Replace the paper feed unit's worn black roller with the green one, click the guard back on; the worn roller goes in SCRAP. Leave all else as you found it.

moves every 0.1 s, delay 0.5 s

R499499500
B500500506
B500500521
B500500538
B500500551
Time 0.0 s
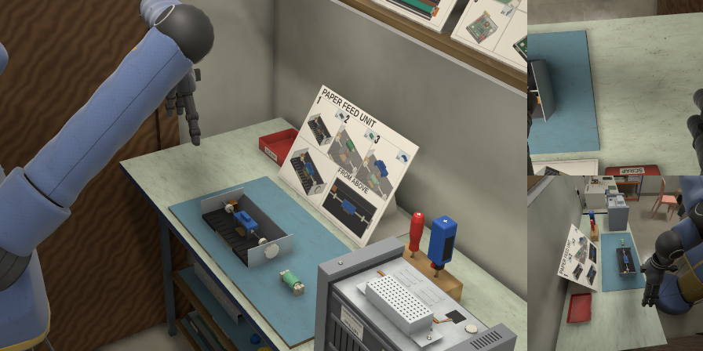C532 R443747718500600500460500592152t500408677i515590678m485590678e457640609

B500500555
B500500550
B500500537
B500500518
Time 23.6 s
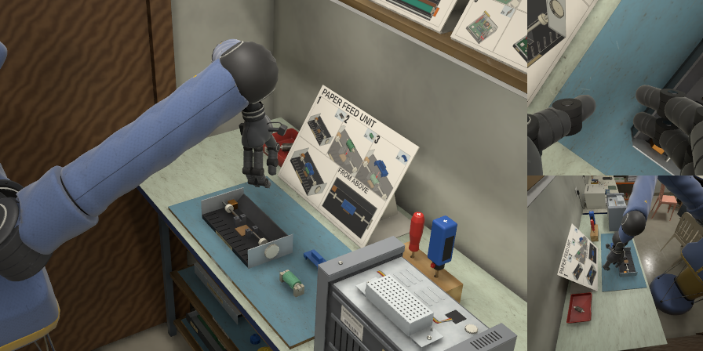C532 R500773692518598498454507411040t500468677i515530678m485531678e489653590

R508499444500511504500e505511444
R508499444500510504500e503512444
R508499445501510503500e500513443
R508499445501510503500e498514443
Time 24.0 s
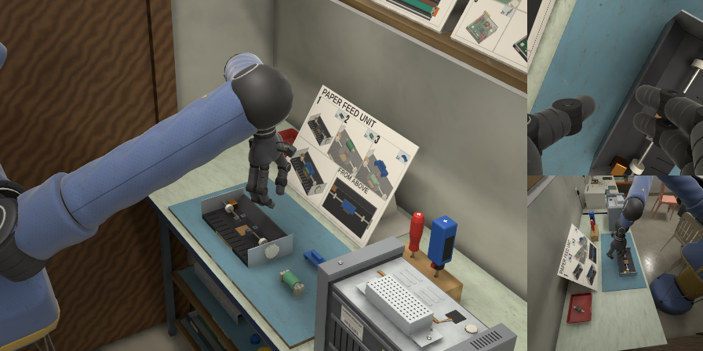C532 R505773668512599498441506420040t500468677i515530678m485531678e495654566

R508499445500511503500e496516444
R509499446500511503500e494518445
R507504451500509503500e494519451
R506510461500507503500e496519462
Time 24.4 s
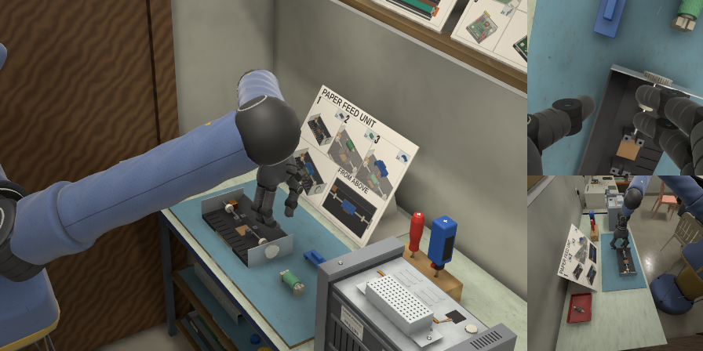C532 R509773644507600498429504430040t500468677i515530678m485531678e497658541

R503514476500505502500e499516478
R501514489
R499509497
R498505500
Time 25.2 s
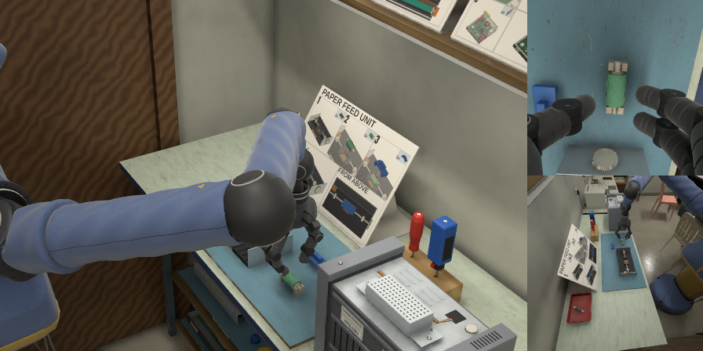C532 R515779608500600501414500448040t500468677i515530678m485531678e494670504

hold
hold
hold
R499498502
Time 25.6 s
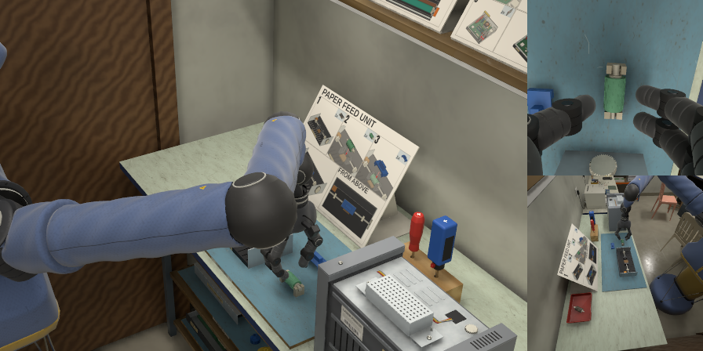C532 R515781608500600500414500448040t500468677i515530678m485531678e495671504

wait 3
R499507500t500501500i500499500m500499500
R499515499
R499520499
R499519499t500505500i500496500m500496500
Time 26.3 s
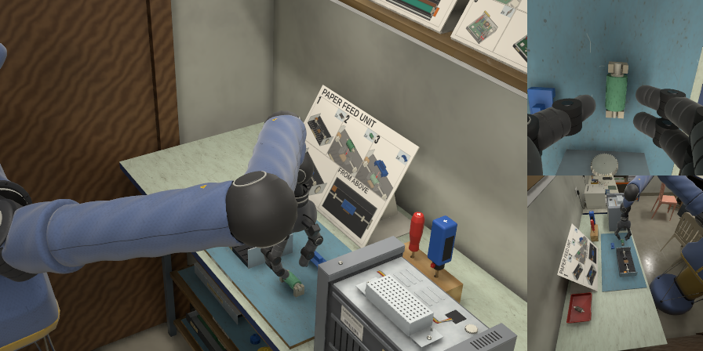C532 R515781609500600500414500448040t500468677i515530678m485531678e495671505

R498513499t500506500i500495500m500495500
R498507499i500495500m500495500e501503500
Rt500506500i500495500m500495500
Rt500505500i500495500m500495500
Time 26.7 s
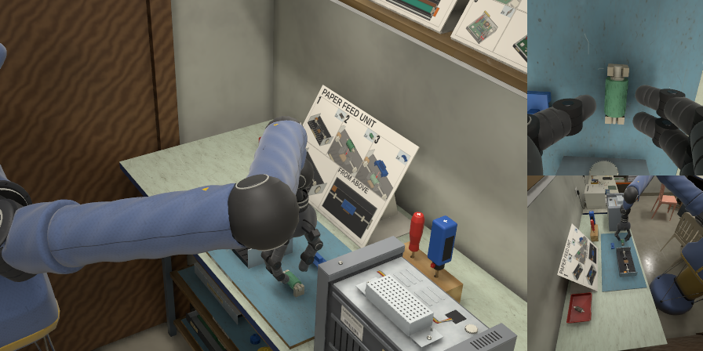C532 R515785608500600500414500448038t500469677i515530678m485530678e496673505

R499499500t500505500i500495500m500495500
Rt500501500i500499500m500495500
Rt500509497i500494498m500494498
Rt500517493i500487495m500488495
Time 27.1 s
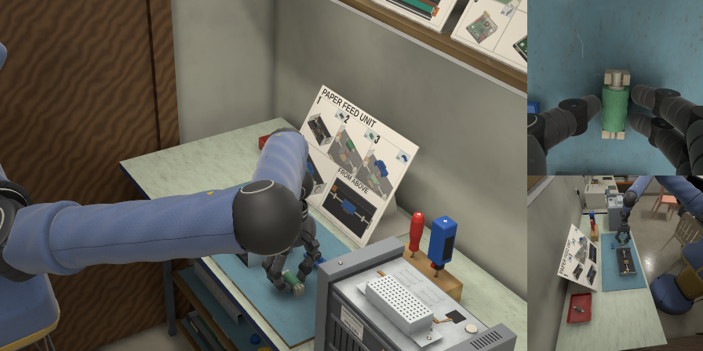C532 R515791608500600500414500448028t500475677i515525678m485525678e497676505

Rt500524489i500482493m500483493
Ri500482493
R499497500t500523490m500483494
R499490500i500482493
R499481501
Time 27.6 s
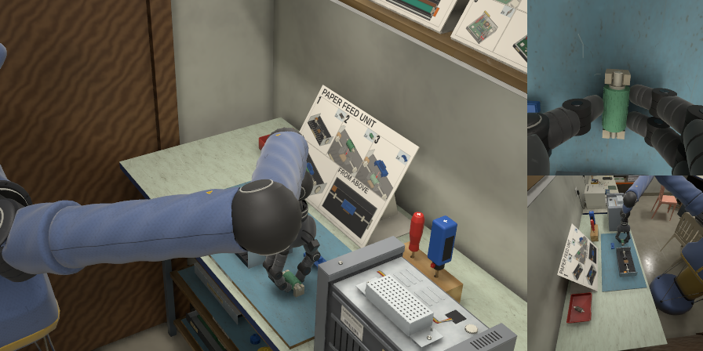C532 R515791608500600500414500448021t500478677i515522678m485522678e497675505

R497470504
R495463508
R490465517499500499500e496478515
R485473527498500499500e500477529
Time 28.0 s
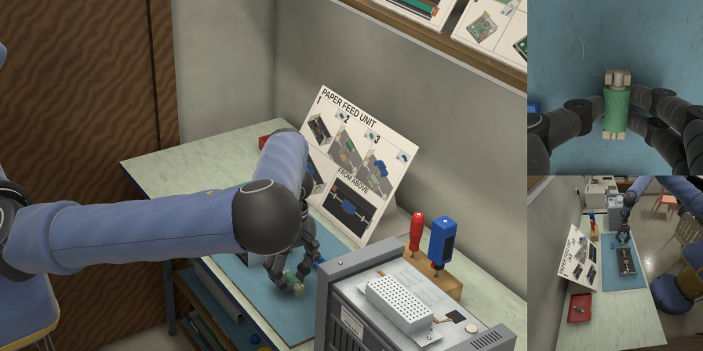C532 R516791608500600500414500448019t500480676i515522678m485521678e497675505

R479484539497499499500e505481541
R476494545497499499500e508486549
R474498548497500499500e508487553
R473498548498500499500e505488554
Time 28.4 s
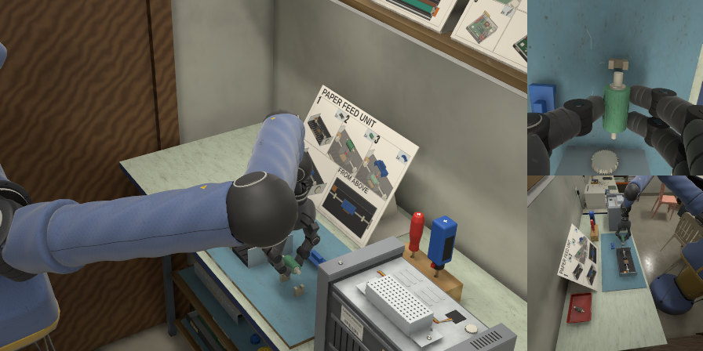C532 R514778610500600501414500449019t500480676i515521678m485521678e495671505

R472498548498500499500e503490554
R473498548499500498500e500489555
R474500547499500498500e492479557
R476503544498499499500e490481555
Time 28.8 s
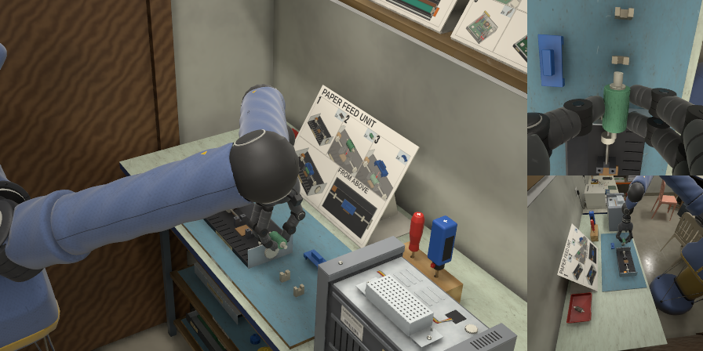C532 R506773627502600496415500448019t500480676i515521678m485521678e496662522

R481507533e495495542
R486511523500500500500
R493512511
R497510505
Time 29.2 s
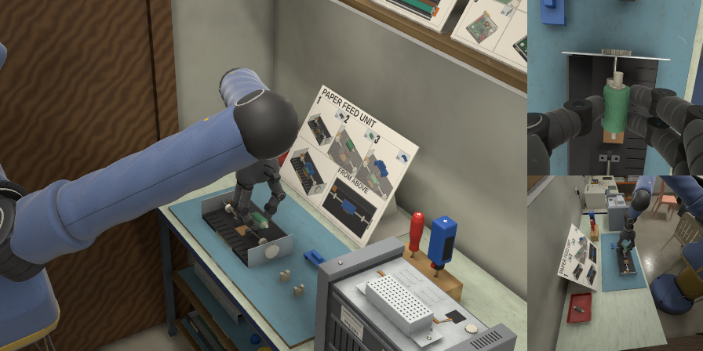C532 R494773647505600493415500448019t500480676i515521678m485521678e496655546

R498508502
R498505501
R499503500
R499501500
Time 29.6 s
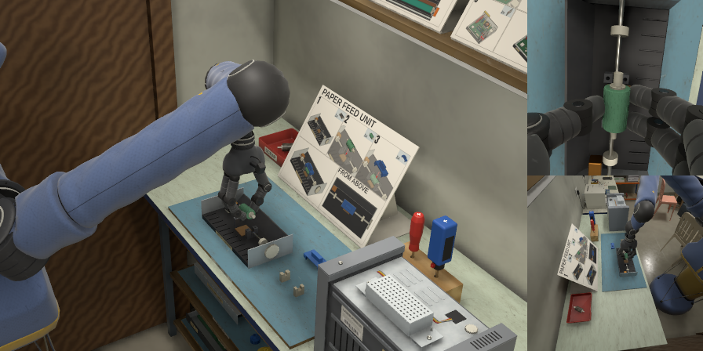C532 R487777660505599491415500448019t500480676i515521678m485521678e493651566

R499500500
hold
hold
R499501500
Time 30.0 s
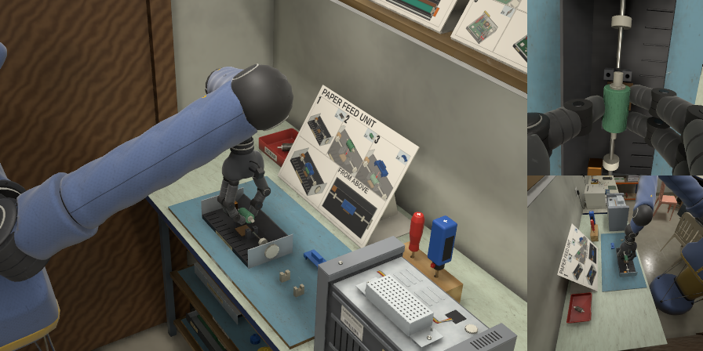C532 R487781661505599491415500448019t500480676i515521678m485521678e495653568

R499504500499500499500
R499505500
R498504501
R498503501
R497501502
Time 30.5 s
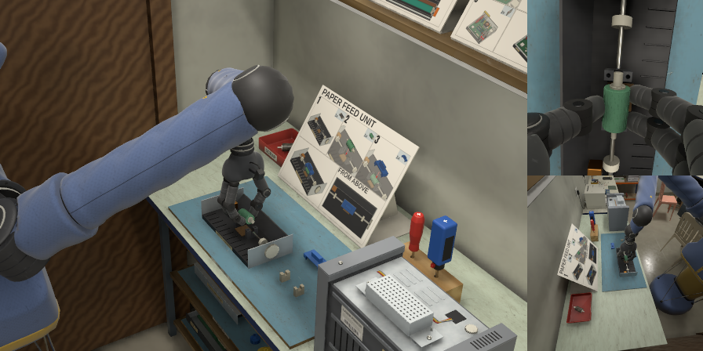C532 R487781661505600492415500448019t500480676i515521678m485521678e495654568

R498501502
R498501501501500500500
R499502500502500501500
R499503499503500502500
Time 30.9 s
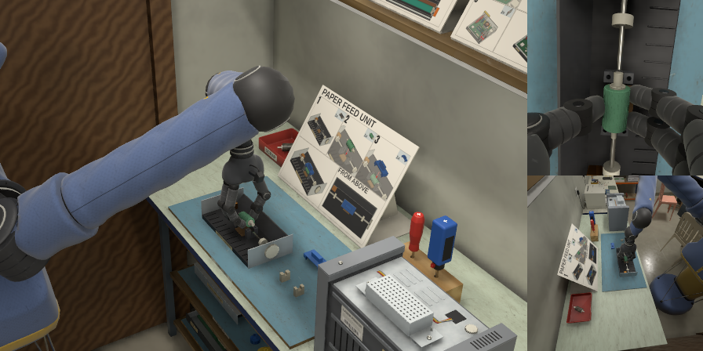C532 R487784661506599491415500448019t500480676i515521678m485521678e495655570

R499505499504500502500
R500505499505500503500
R499503499505500503500
R499502499503500502500
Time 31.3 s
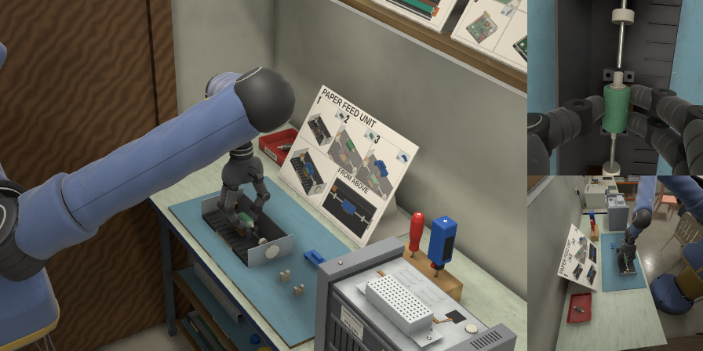C532 R486785662505599492415500448019t500480676i515521678m485521678e496656570

R499501500
R499500500501500500500
hold
hold
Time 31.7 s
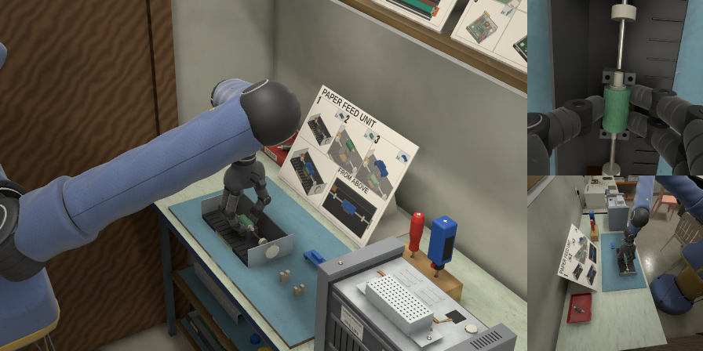C532 R487787661501600498415500448019t500480676i515522678m485521678e498659564

hold
hold
Rt500517493i500486495m500486495
Rt500506498i500495499m500495499
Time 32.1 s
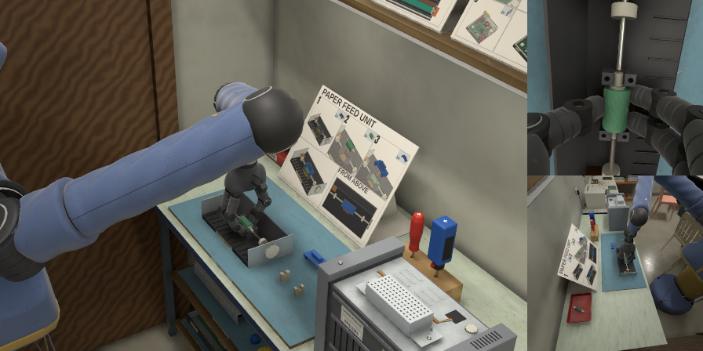C532 R487788661500600500415500448019t500480676i515522678m485521678e499661561

Rt500499500i500501500m500501500
Rt500498500i500502500m500502500
Rt500497500i500503500m500503500
Rt500497500i500504500m500504500
hold
Rt500497500i500501500m500501500
hold
Rt500498500
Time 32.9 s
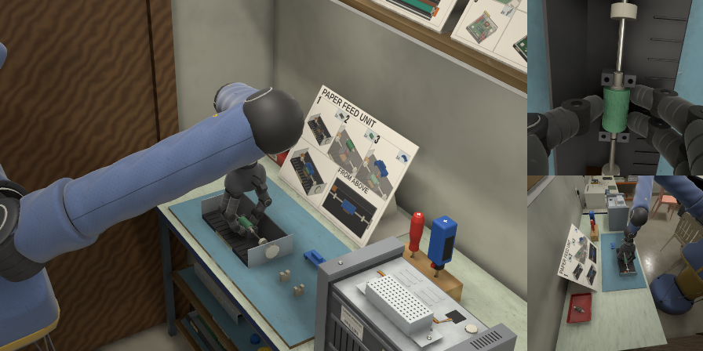C532 R487788661500600500415500448024t500477677i515524678m485523678e500661560

hold
Rm500501500
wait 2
R499490500t500496500i500504500m500504500e497494499
R500479500
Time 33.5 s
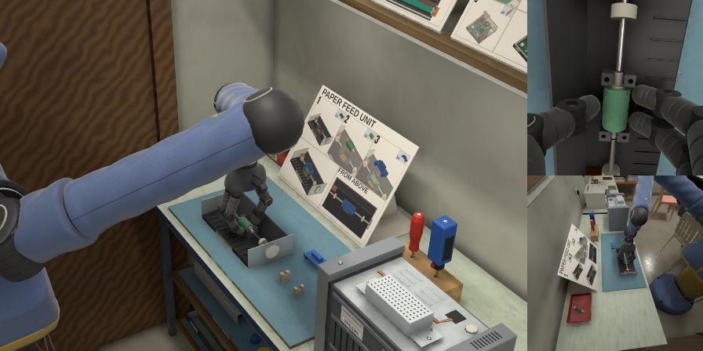C532 R487788661500600500415500448031t500472677i515526678m485526678e500661560

R504469497i500504500
R511467491
R523473483499500501500t500499500
R534483476498500502500e498497474
R540493472e499501475
R542497470499500501500e501505476
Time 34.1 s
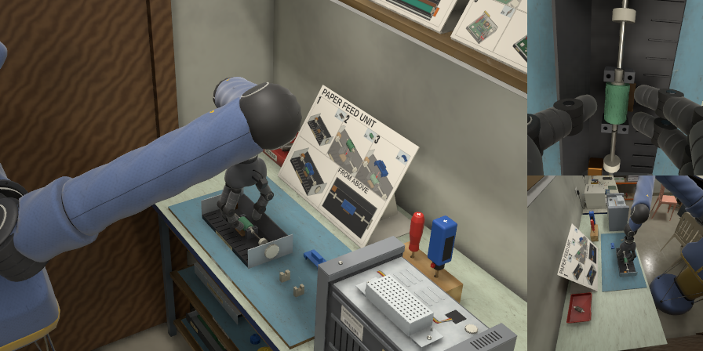C532 R487783661500600500415500448038t500469677i515529678m485530678e498658559

R542498469498500501500e502507478
R543498469498500501500e502506481
R541500470499500501500e502507484
R540501471499501501500e502507486
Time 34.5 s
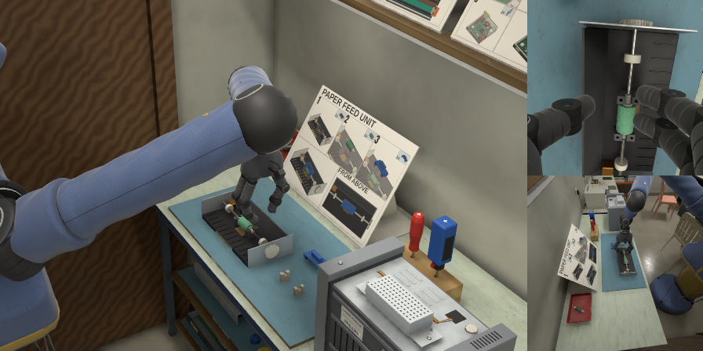C532 R499773653498600499415498448040t500468677i515530678m485530678e496655550

R532505477e503508492
R523509483499500500500
R512511491
R504509497
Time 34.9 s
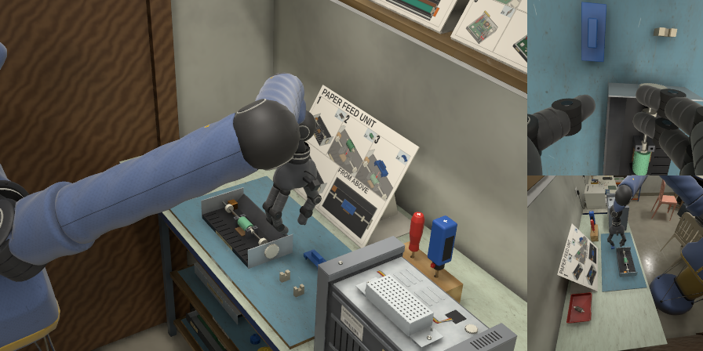C532 R518773639495600498415495448040t500468677i515530678m485530678e497657539

R499506500
R499503500
R499501500
hold
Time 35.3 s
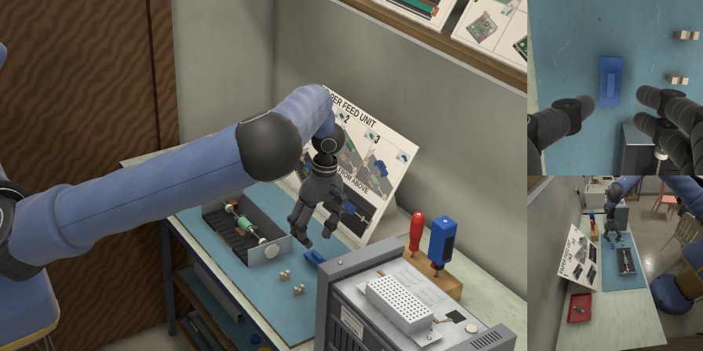C532 R531776630493600497415493448040t500468677i515530678m485530678e497659534

hold
hold
R498505501t500505500i500495500m500495500
R498513501
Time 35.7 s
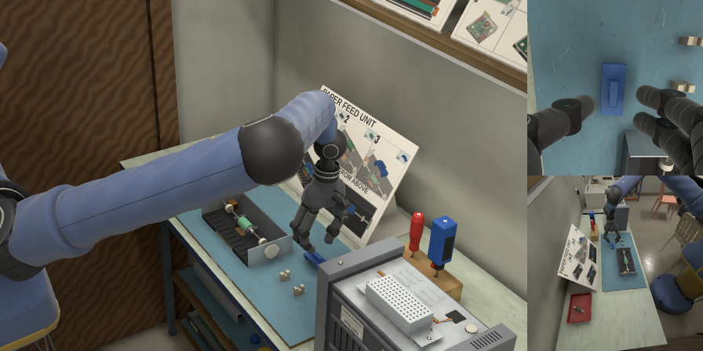C532 R532779630494600497415493448040t500468677i515530678m485530678e498661534

R499517500t500505500i500495500m500495500
R499515500t500503499i500498499m500498499
R498510500t500509497i500493498m500493498
R498505500t500503499i500498499m500498499
R499501500t500506499i500495499m500495499
